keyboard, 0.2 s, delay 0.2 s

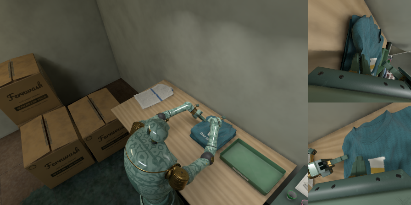R 333 1307 1077, 11 79 60, 64 41 -65, 0. L 279 1363 1174, 67 61 -41, 39 -77 -51, 5. Base. Camera 1428, -10 67 74, 99 14 0

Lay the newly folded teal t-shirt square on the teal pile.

L> d2 s3 k1
